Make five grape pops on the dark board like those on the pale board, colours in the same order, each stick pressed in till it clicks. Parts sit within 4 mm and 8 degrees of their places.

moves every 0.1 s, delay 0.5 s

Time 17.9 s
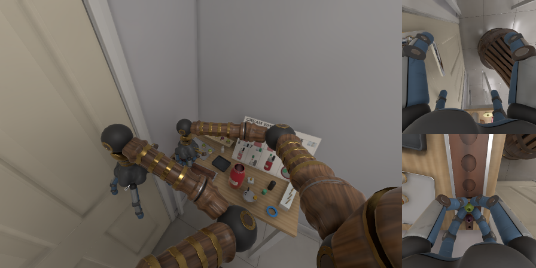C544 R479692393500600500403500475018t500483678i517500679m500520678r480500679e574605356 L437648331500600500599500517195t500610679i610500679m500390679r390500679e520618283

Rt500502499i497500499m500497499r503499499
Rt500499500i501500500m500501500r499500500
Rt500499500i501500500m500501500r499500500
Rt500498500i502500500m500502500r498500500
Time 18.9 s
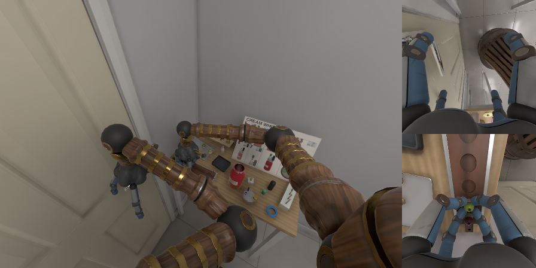C544 R478694393500600500403500475022t500480679i520500679m500523678r478500679e574606356 L437648331500600500599500517195t500610679i610500679m500390679r390500679e520618284

R499492499500499500500e499494502
R500486500500498500500e501490503
R505479504501497500500m500500501e505488503
R513477509500496500500e510487502
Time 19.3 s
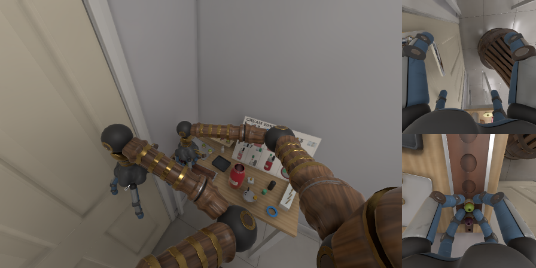C544 R478694393500600500403500475039t500471679i529500679m500530678r471500679e574606356 L437648331500600500599500517195t500610679i610500679m500390679r390500679e520618283

R526485521500496500500e515490500
R536496530500496500500e519495497
R540501534500496500500e519497496
R540501534500496500500e515497497
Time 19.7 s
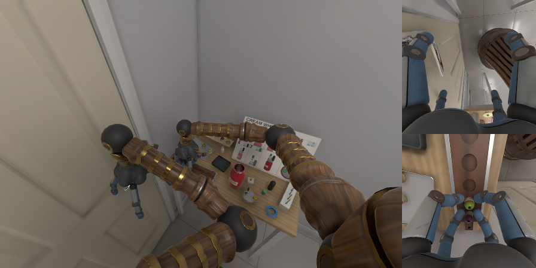C544 R479690393500600500404500473040t500471679i529500679m500530678r470500679e576602357 L437648331500600500599500517195t500610679i610500679m500390679r390500679e520618283

R539502532500497500500e515497496
R536502529500497500500
R529503524501496499500
R521505518501496499500
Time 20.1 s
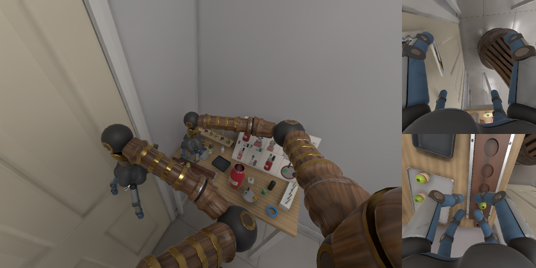C544 R492685403500600500406500467040t500471679i529500679m500530679r470500679e584599356 L437648331500600500599500517195t500610679i610500679m500390679r390500679e520618284

R512507510501497500500
R505507503
R501504500
hold
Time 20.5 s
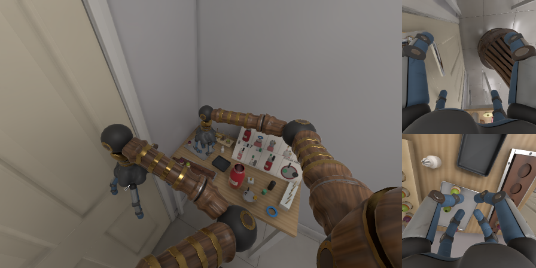C544 R508686417500600499408499462040t500471679i529500679m500530679r470500679e590598354 L437648331500600500599500517195t500610679i610500679m500390679r390500679e520618283

hold
hold
R499506498500500499500t500505500i495500500m500494500r505500500
R499512498
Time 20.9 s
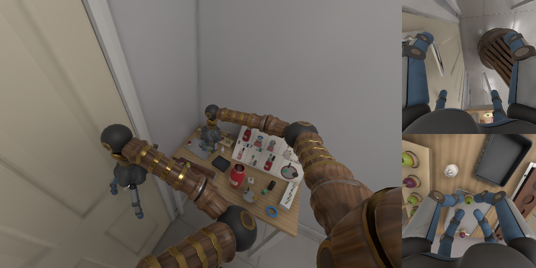C544 R513690421499600500409500458040t500471679i529500679m500530679r470500679e590599353 L437648331500600500599500517195t500610679i610500679m500390679r390500679e520618283

R499513499t500505500i495500500m500494500r505500500
R500510499t500505500i495500500m500494499r506500500e495503501
Rt500505500i495500500m500494500r506500500
R499500499t500505500i495500500m500494500r506500500
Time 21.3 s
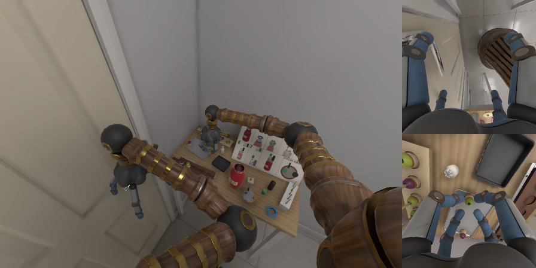C544 R513690422500600500409500458040t500471679i529500679m500530679r470500679e590600353 L437648331500600500599500517195t500610679i610500679m500390679r390500679e520618283

Rt500505500i494500500m500495500r506500500
Rt500500499i494500500m500499500r503500500
Rt500502499i498500499m500496498r503500498
Rt500505498i494500496m500492496r508500496
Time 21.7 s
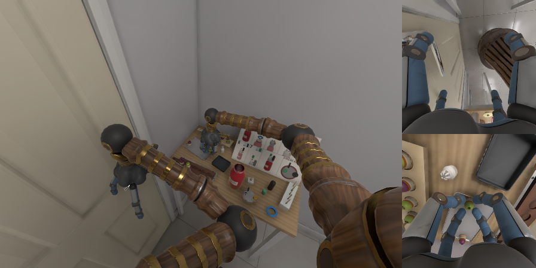C544 R514695421501600500409501458026t500477679i523500679m500523679r476500679e589601353 L437648331500600500599500517195t500610679i610500679m500390679r390500679e520618283

Rt500508496i490500493m500487493r512500493
Rt500509496i488500493m500486493r514500493
R500495498
R500489498500501500500t500508496m499487493r513499493
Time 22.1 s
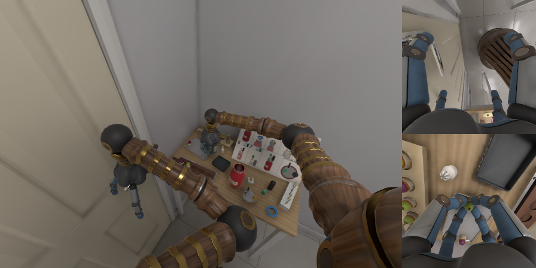C544 R513695422500600500409500458021t500480679i519500680m500520680r480500680e589601353 L437648331500600500599500517195t500610679i610500679m500390679r390500679e520618284

R497482496500502500500
R493476491500503500500
R486476480500504500500
R477482467500504500500
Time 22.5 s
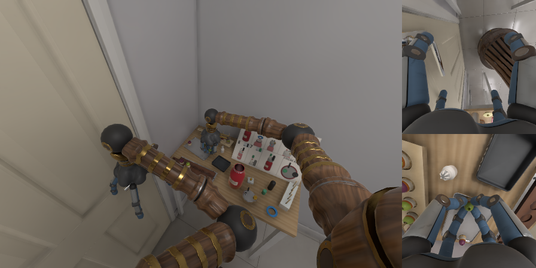C544 R513695422500600500409500458017t500481679i519500679m501518679r481501679e589601353 L437648331500600500599500517195t500610679i610500679m500390679r390500679e520618283

R471489459500504500500e497500501
R469492457500503500500e495499502
R470492458499503500500
R472492460499504500500
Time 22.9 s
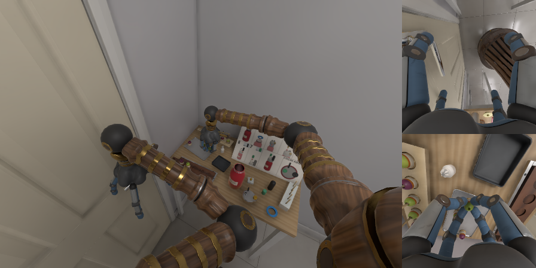C544 R512687419500600500408500462017t500481679i519499679m501518679r481500679e591598353 L437648331500600500599500517195t500610679i610500679m500390679r390500679e520618283

R475495465499504500500
R480499471499504500500
R486502480499503500500
R493505490
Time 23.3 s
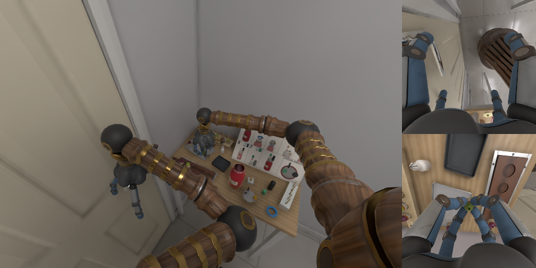C544 R499682402500600501406501467017t500481679i519499679m501518679r481500679e590598354 L437648331500600500599500517195t500610679i610500679m500390679r390500679e520618284

R497505496500501500500e496501501
hold
hold
Ri489501494m498488494
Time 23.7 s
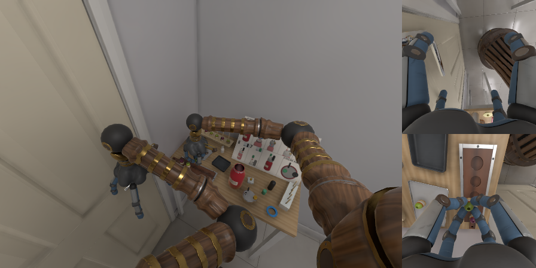C544 R489681388500600501404500473017t500481679i519499679m501518679r481500679e587600354 L437648331500600500599500517195t500610679i610500679m500390679r390500679e520618284

hold
R499503499
R499511499
R499516499
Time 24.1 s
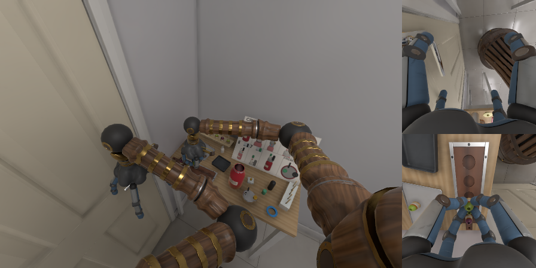C544 R488683387500600500403500474017t500481679i519499679m501518679r481500679e586600354 L437648331500600500599500517195t500610679i610500679m500390679r390500679e520618283

R499516499
R499513499
R500510499
R500508498
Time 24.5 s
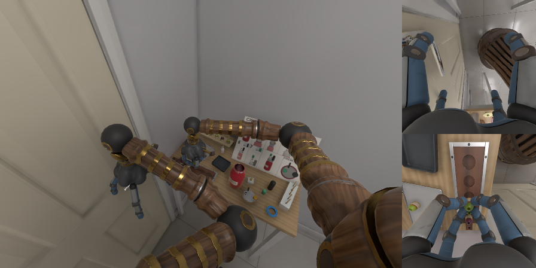C544 R488684387500600500403500474017t500481679i519500679m500518679r481500679e586602354 L437648331500600500599500517195t500610679i610500679m500390679r390500679e520618284

R499506498
R499503499
hold
hold
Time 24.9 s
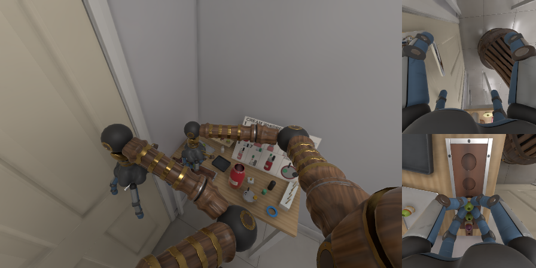C544 R488691387500600500403500474017t500481679i519500679m500518679r481500679e585605353 L437648331500600500599500517195t500610679i610500679m500390679r390500679e520618284

Rt500504498i494500497m499494497r506499497
Rt500499500i499500500m500499500r501500500
Ri501500500m500501500r499500500
Rt500498500i502500500m500502500r498500500
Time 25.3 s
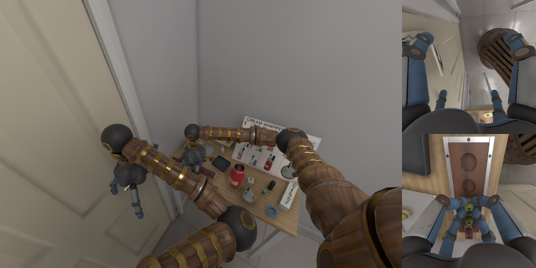C544 R488693387500600500403500474019t500480679i520500679m500519680r480500679e585606353 L437648331500600500599500517195t500610679i610500679m500390679r390500679e520618284

Rt500498500i502500500m500502500
Rt500497500i503500500m500503500r497500500
R499500499t500492500i509500500m500510500r492500500
Rt500492500r491500500
Rm500507500r493500500
hold
Rr499500500
hold
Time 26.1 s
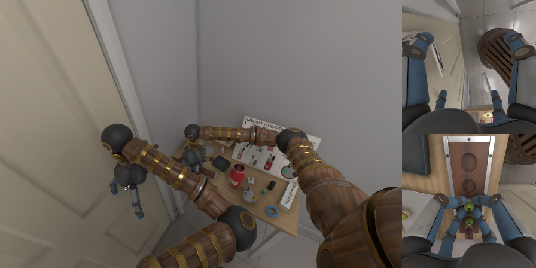C544 R488694387500600500403500474027t500476679i523500679m500523679r477500679e585606353 L437648331500600500599500517195t500610679i610500679m500390679r390500679e520618284

R500496499
R500489499500500501500
R499482503501500502500e503491502
R497478510501500502500e501487504
R495481522501500502500
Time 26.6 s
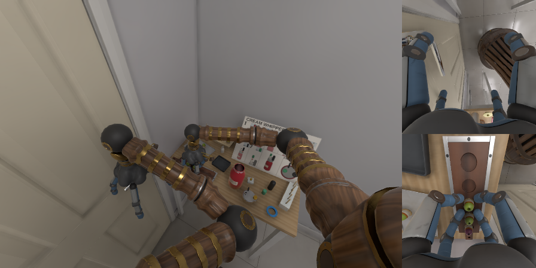C544 R488694387500600500403500474040t500470679i530500679m500530679r470500679e585606353 L437648331500600500599500517195t500610679i610500679m500390679r390500679e520618284

R492490538501500502500
R490498547501500502500
R489501549502500502500e474496508
R490501550502500502500e471495508
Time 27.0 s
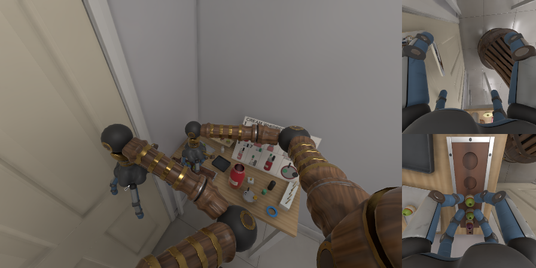C544 R488687389498600501403498474040t500470679i530500679m500530679r470500679e586603354 L437648331500600500599500517195t500610679i610500679m500390679r390500679e520618284

R490500550502500503500e469497507
R490502548503500503500e468500505
R490502546503501502500e465498504
R492503540503501502500
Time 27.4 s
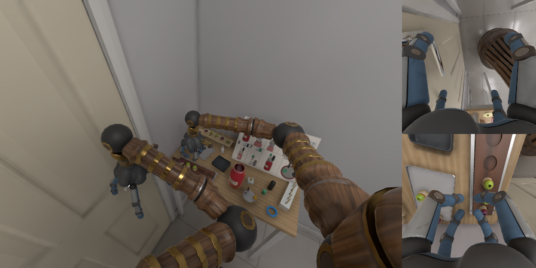C544 R484685409495600502403496474040t500470679i530500679m500530679r470500679e578600357 L437648331500600500599500517195t500610679i610500679m500390679r390500679e520618283

R493505532503500502500
R496507521503500502500
R498507510
R500505502502500501500
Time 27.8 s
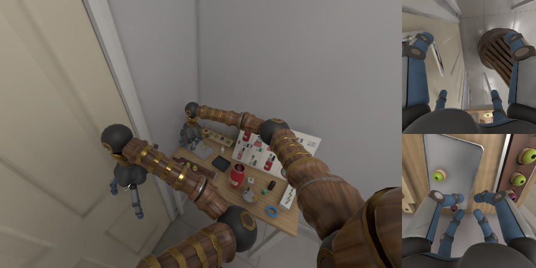C544 R480686431491600504404493474040t500470679i530500679m500530679r470500679e564599359 L437648331500600500599500517195t500610679i610500679m500390679r390500679e520618283

R499502499
hold
hold
R499506498t500503500i497500500m500496500r504500500
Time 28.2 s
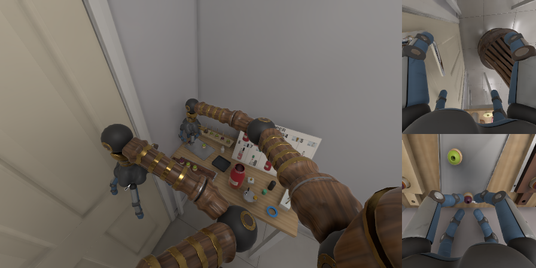C544 R479689441489599506404491474040t500470679i530500679m500530679r470500679e555600360 L437648331500600500599500517195t500610679i610500679m500390679r390500679e520618283

R499513498t500505500i495500500m500494500r506500500
R499514498t500505500i495500500
R499509498t500505500i495500500m500493500r506500500
R499504498t500505500i495500500m500494500r506500500
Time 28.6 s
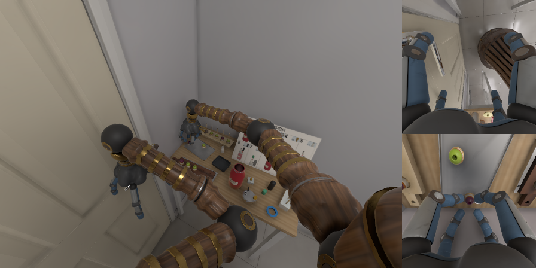C544 R479690442488599507404490474040t500470679i530500679m500530679r470500679e556600359 L437648331500600500599500517195t500610679i610500679m500390679r390500679e520618283

Rt500505500i495500500m500493500r506500500
Rt500505500i494500500m500493499r506500499
Rt500501500i494500500m500498499r507500499
Rt500503498i496500498m500495497r505500498
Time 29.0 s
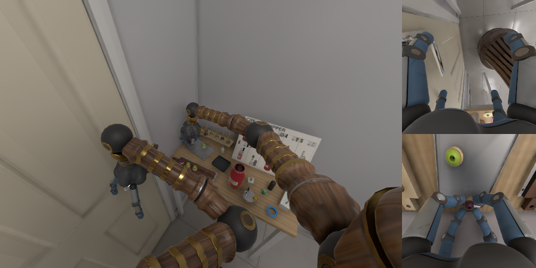C544 R479695441488599507404490474029t500476679i525500679m500524680r476500679e554603359 L437648331500600500599500517195t500610679i610500679m500390679r390500679e520618283

Rt500506496i493500495m500490494r509500495
Rt500509495i489500492m500486492r513500492
Ri488500493m500486493
R499496498
